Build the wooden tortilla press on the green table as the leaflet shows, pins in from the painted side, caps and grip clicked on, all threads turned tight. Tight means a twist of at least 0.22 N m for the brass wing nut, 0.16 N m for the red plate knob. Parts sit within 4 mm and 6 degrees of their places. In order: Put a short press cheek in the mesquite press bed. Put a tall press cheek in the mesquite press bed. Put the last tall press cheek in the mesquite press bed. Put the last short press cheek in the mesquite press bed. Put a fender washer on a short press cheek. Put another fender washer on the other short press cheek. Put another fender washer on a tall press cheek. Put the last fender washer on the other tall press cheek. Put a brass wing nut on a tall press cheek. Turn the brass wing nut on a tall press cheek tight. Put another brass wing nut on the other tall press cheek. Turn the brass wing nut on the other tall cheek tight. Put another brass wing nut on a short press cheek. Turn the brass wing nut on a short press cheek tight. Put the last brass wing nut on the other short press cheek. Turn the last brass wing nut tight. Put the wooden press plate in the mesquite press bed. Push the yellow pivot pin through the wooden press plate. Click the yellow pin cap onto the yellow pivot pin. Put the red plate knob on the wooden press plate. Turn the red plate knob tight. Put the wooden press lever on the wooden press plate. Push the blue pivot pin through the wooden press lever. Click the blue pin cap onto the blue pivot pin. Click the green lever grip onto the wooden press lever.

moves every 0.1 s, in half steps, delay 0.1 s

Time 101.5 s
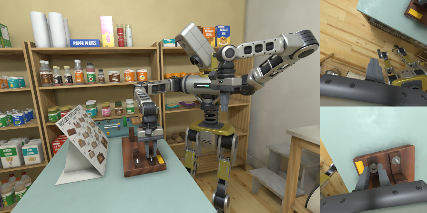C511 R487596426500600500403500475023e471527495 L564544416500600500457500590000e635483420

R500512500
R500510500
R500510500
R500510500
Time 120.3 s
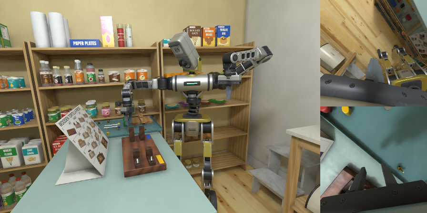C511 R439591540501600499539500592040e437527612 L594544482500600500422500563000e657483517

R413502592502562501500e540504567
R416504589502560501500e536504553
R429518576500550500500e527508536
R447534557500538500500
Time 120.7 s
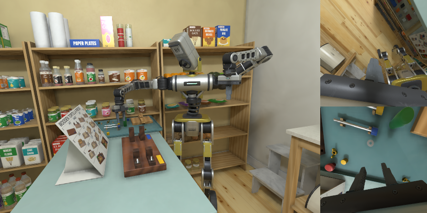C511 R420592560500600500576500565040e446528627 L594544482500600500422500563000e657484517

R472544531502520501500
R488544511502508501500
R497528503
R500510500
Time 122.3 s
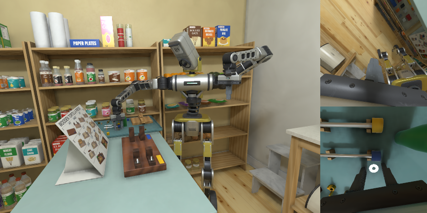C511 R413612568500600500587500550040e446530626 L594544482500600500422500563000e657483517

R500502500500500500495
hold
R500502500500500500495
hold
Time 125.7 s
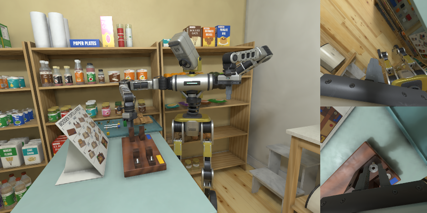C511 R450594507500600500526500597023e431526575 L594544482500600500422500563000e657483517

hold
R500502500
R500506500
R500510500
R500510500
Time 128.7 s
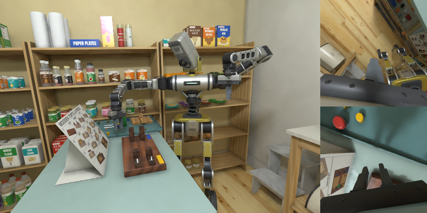C511 R423594523500600499570500572029e431526593 L594544482500600500422500563000e657483517

R388502568500560500500e507508535 Le500504500
R390502567500560500500e506506524
R398504561500556500500e504500508
R411514554502548501500e501500498
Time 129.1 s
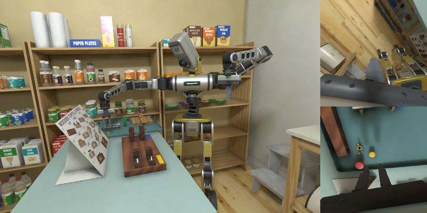C511 R399594538501600500594499534024e433526600 L594544482500600500422500563000e657484517

R442528535500530503500
R473536517500514503500
R492526504
hold
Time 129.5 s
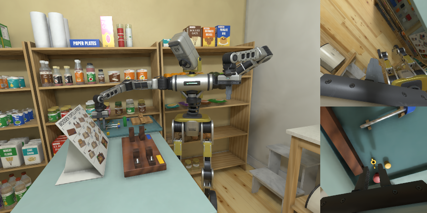C511 R389600545500600500599500515024e433526599 L594544482500600500422500563000e657483516

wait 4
R501500498
hold
hold
hold
R500516500
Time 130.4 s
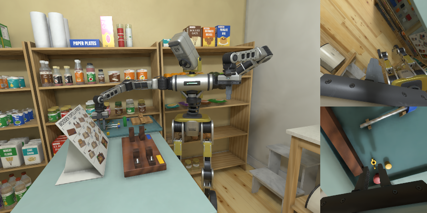C511 R389601544499600500599501515024e433526599 L594544482500600500422500563000e657483516

R498530499501498498500
R500536500
R500534500
R500532500
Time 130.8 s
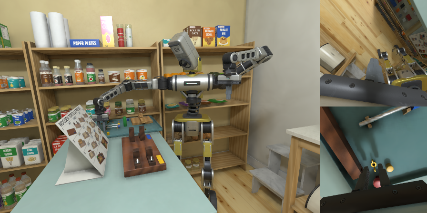C511 R389606544500600501599500516024e432527596 L594544482500600500422500563000e657483516

R500528500
R500516500
hold
hold
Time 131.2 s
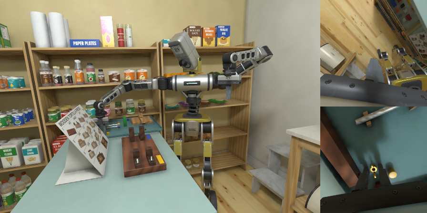C511 R389611544500600501599500516024e432527594 L594544482500600500422500563000e657483516

R500500500500500500476
hold
hold
hold
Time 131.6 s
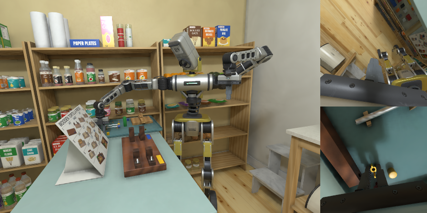C511 R389611544500600501599500516015e432527594 L594544482500600500422500563000e657483516

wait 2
R501468498
R505434497498496499500
R526412490498478499500
R549412481500458500500
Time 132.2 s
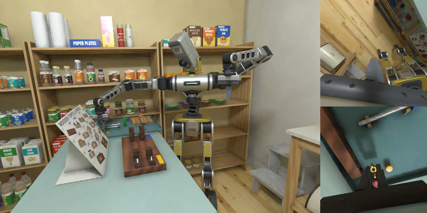C511 R390602544501600500598500519015e432526597 L594544482500600500422500563000e657483516

R566436471502444501500
R577464467500436500500e504504511
R582486464500430500500e503506503
R582496464500430500500e500504497
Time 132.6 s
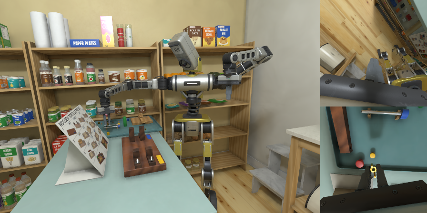C511 R404590537500600500582501558015e434526603 L594544482500600500422500563000e657484516

R581500466500430500500
R581502466501430498500
R580500463501432498500
R581500466500432500500
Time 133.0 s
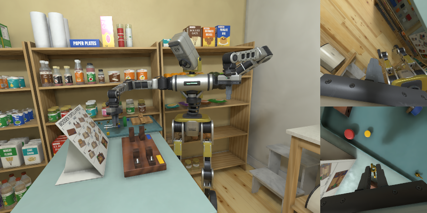C511 R422590530499600500542500591015e433526601 L594544482500600500422500563000e657483516

R581500466498432499500
R581500466498432499500
R581500466500432500500
R579500464500430500500
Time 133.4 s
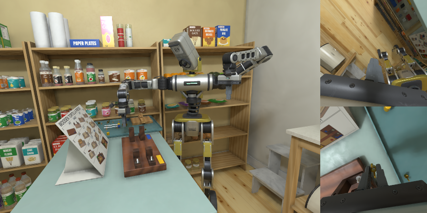C511 R439590522499600499492501600015e432526595 L594544482500600500422500563000e657484516

R579500464500430500500
R581500466500432500500
R578500466500434500500e498494436
R571502468500440500500e503490437 Le500496500
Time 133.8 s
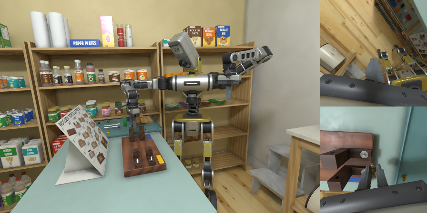C511 R456590515499600500444500583015e431526584 L594544482500600500422500563000e657484516

R549512478500458500500
R527522489500478500500
R510518498501492498500
R503508500
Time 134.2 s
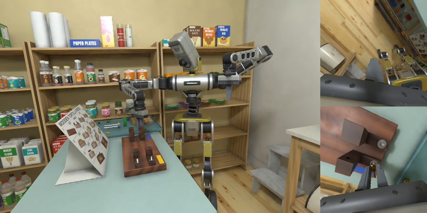C511 R465593511499600500424499565015e431525573 L594544482500600500422500563000e657483516

R500502500498500499500
hold
hold
hold
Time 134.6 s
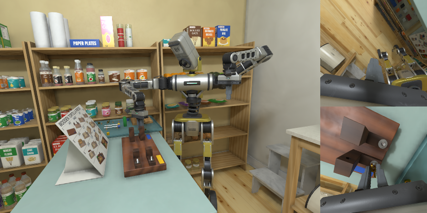C511 R465594511500600499424500565015e431525573 L594544482500600500422500563000e657483516

R499502502502502501500
R499504502
R499508502500502500500
R500510500
R500510500
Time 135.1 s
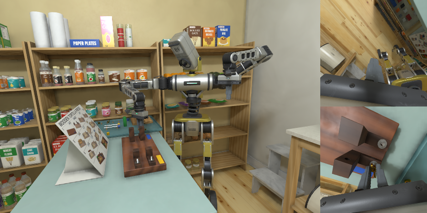C511 R465595511500600500424500566015e431525573 L594544482500600500422500563000e657483516

R500510500
R500510500
R500510500
R500510500
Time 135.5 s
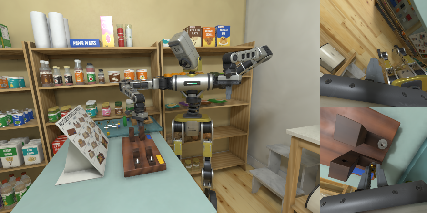C511 R465597511500600500425500566015e431526573 L594544482500600500422500563000e657483516

R500510500
hold
R500500500
hold
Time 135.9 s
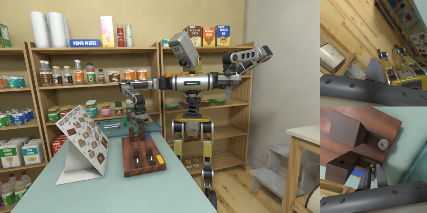C511 R465599511500600500425500566015e431526573 L594544482500600500422500563000e657483516

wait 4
R500500500500500500531
hold
hold
hold
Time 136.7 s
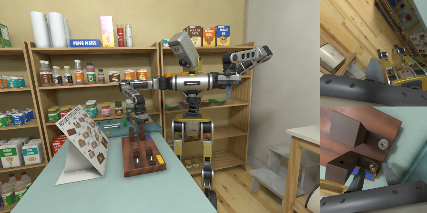C511 R465599511500600500425500566046e431526573 L594544482500600500422500563000e657483516

hold
R493498502
R482492509500498500500
R473492504
R472496493
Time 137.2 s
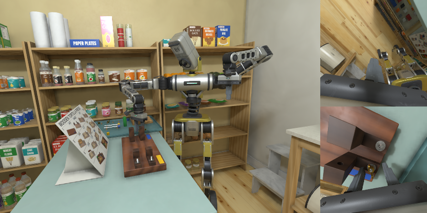C511 R463598512500600500424500565046e431526574 L594544482500600500422500563000e657483516

R471500491
R468500504
R472500518
R479500532502500501500
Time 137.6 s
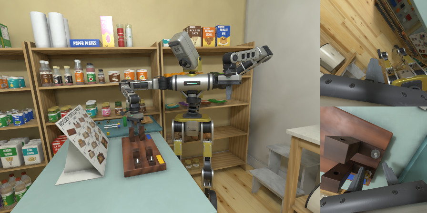C511 R457598512500600500424500565047e431526577 L594544482500600500422500563000e657483516

R493500536
R509502533
R520502529
R527502527
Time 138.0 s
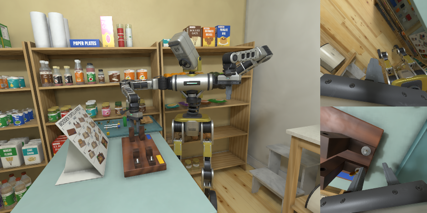C511 R456598518500600500424500565046e431526583 L594544482500600500422500563000e657483516

R533500517
R534500500
R531500482
R524502471
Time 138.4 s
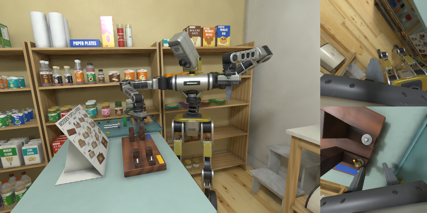C511 R462598520499600500424499565045e431526583 L594544482500600500422500563000e657483516

R510502466
R494500466
R482500469
R473500470
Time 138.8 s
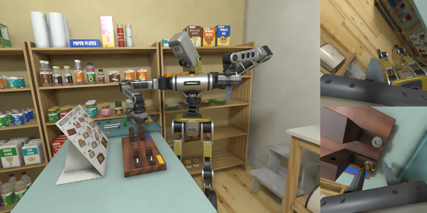C511 R463598514500600501424499565046e431526576 L594544482500600500422500563000e657483516

R468500482
R466500497
R469500516
R474500528
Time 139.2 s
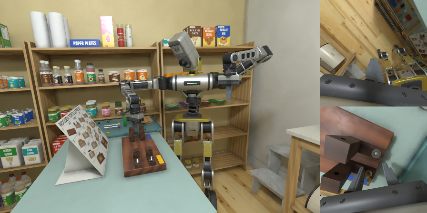C511 R457598511500600500424500565047e431527576 L594544482500600500422500563000e657483516

R487500534
R505502535
R517502533
R524502530
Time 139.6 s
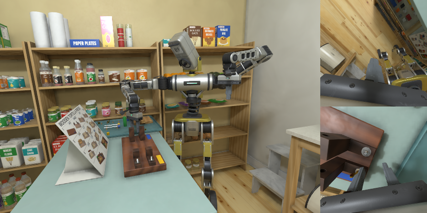C511 R456598517500600500424500565046e431526583 L594544482500600500422500563000e657483516

R530500520
R536500504
R534500487
R526500475
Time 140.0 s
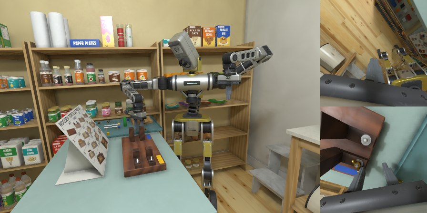C511 R462598520499600500424499565045e431526584 L594544482500600500422500563000e657483516

R514500467
R498500465e500496469
R486500467e501492477
R477500468
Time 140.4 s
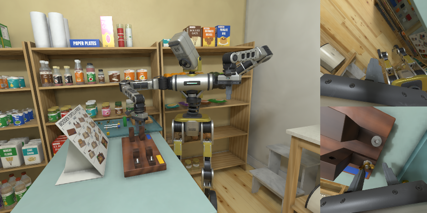C511 R464598515500600501424499565046e431527577 L594544482500600500422500563000e657483516

R470500477
R464500491
R464500509
R471500523
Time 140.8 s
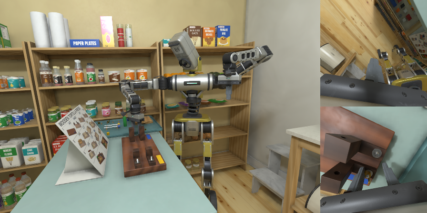C511 R458598511500600500424500565047e431526575 L594544482500600500422500563000e657483516

R482500532
R499502536
R514502533
R521500528
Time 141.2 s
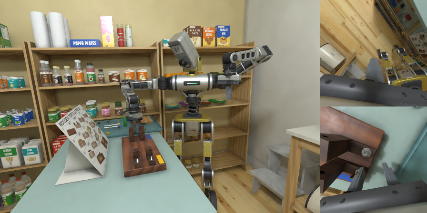C511 R455598517500600500424500565046e431526582 L594544482500600500422500563000e657483516

R528500523
R534500513
R535502495
R531502479
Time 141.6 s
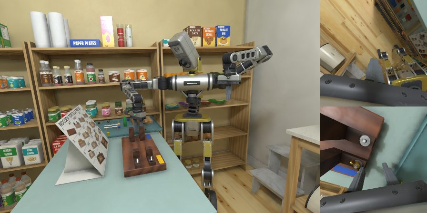C511 R461598521499600500424499565046e431526584 L594544482500600500422500563000e657483516

R517500470
R501500464
R490500465
R480500468
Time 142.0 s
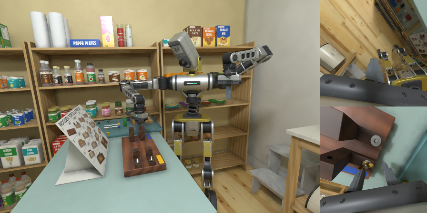C511 R464599515500600501424499565046e431526577 L594544482500600500422500563000e657483516

R471500476
R465500486
R465500502
R467500517
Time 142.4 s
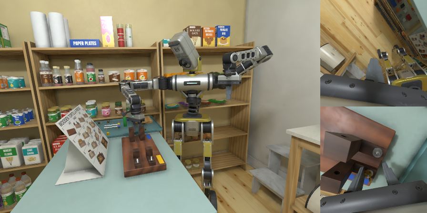C511 R458599511500600500424500565046e431527575 L594544482500600500422500563000e657483516

R479500529
R493502536
R509502536
R518500531
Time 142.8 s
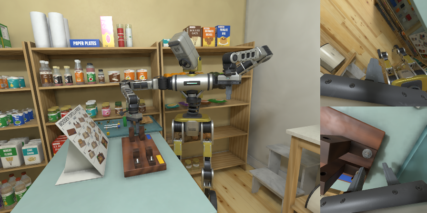C511 R455599517500600500424500565046e431526581 L594544482500600500422500563000e657483516

R526500525
R534500515
R536500501
R533500483
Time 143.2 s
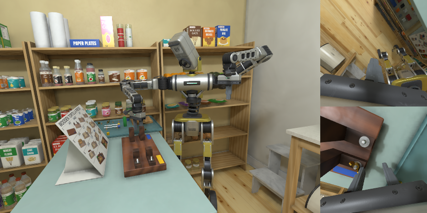C511 R461599521499600500424499565046e431526584 L594544482500600500422500563000e657483516

R521502471
R508502465
R500500472
R497500485
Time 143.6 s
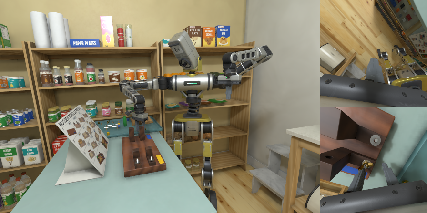C511 R464599516500600501424499565046e431527577 L594544482500600500422500563000e657483516

R502500486
R505500478e501494477
R505500478500482500500e502492476
R502498488500450500500
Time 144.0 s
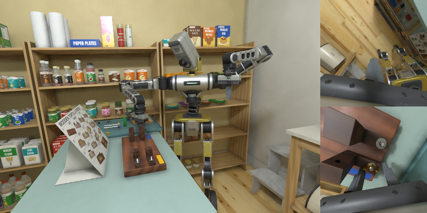C511 R465599512500600500423500564046e431527574 L594544482500600500422500563000e657483516

R501500498500430500500
R500500500500426500500
R500500500500444500500
R500500500500474500500
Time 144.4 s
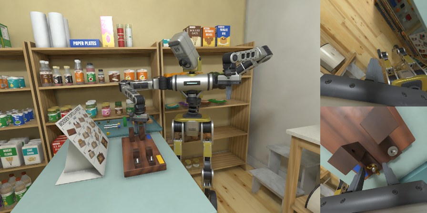C511 R465599511500600500402500521046e431526572 L594544482500600500422500563000e657483516

hold
R500500500500500500500
R500500500500500500460
R500500500500500500460
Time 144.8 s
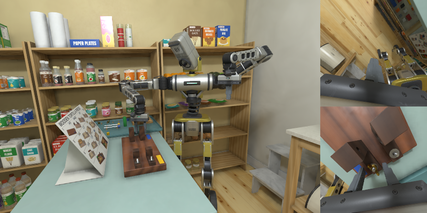C511 R465599511500600500401500515045e431526572 L594544482500600500422500563000e657483516

R499500502500500500469
hold
hold
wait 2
R499500502500518500500
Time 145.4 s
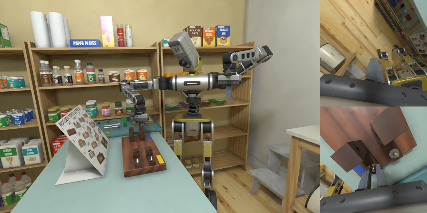C511 R465599511500600500401500515014e431526572 L594544482500600500422500563000e657483516

R499500502500546500500
R499500502500566500500
R499500502500570500500
R499500502500572500500
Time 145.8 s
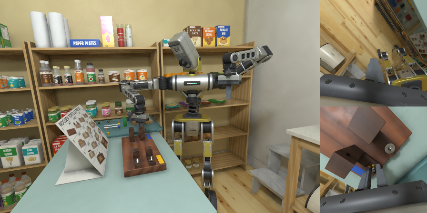C511 R465599511500600500412500547014e431527572 L594544482500600500422500563000e657483516

R499500502500572500500
R499500502500572500500e498492499
R499500502500570500500
R499500502500560500500
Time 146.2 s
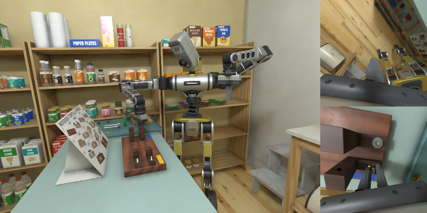C511 R465599511500600500446500584014e431526572 L594544482500600500422500563000e657483516

R499500502500546500500
R499500502499536502500
R499500502499532502500
R499500502500526500500
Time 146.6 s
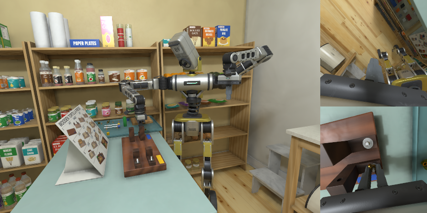C511 R465599511499600500475500597014e431526572 L594544482500600500422500563000e657483516

R499500502500520500500
R499500502500514500500
R499500502500512500500
R499500502500512500500
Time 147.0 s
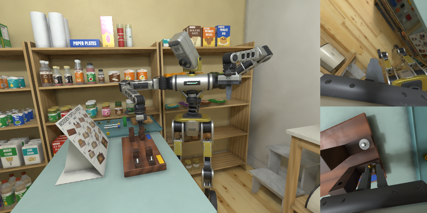C511 R465599511500600500487500599014e431526572 L594544482500600500422500563000e657483516

R499500502500512500500
R499500502500512500500
R499500502500512500500
R499500502500514500500
